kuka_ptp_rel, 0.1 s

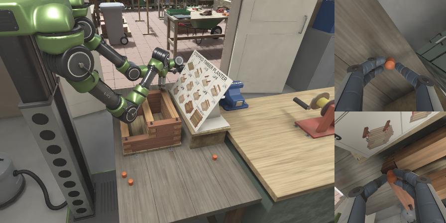R joints -39 26 103 18 -93 159, 484 152 1013, -1 0 -100, -39 -92 1, 9, tips 0 -13 143, 12 14 145, -12 13 145. L joints 16 34 61 36 -76 116, 692 333 846, 0 0 -100, 71 -71 0, 22, tips 0 19 145, 12 -19 146, -12 -22 146. Torso joints 625. Base. Camera 231 -921 1626, 21 78 -59, 97 -25 1

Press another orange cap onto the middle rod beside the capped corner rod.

R: PTP_REL {A1 -0.03, A2 0.40, A3 0.32, A4 -0.01, A5 -0.65, A6 0.23}
R: GRIP(0.0)
L: PTP_REL {A1 -0.01, A2 -0.08, A3 0.21, A4 -0.02, A5 -0.08, A6 0.07}
L: GRIP(13.1)
L: SET_thumb({thumb_x 0.0, thumb_y -1.5, thumb_z 0.0})
L: SET_index({index_x 0.0, index_y 1.4, index_z 0.0})
L: SET_middle({middle_x 0.0, middle_y 1.1, middle_z 0.0})
